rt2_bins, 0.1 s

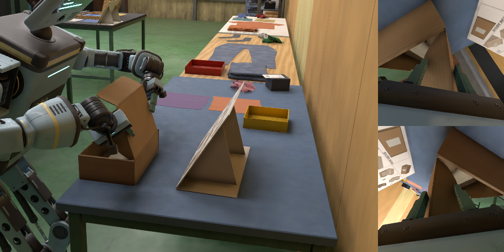R 435 -174 151, 12 76 -63, -77 -33 -55, 58. L 445 94 154, 7 -78 -63, 75 -38 54, 57. Base. Camera 813 -1401 662, -13 93 -34, 99 15 3

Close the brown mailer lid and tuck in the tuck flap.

0 126 129 128 129 132 128 122 126 128 128 130 132 128 123 128 128 128
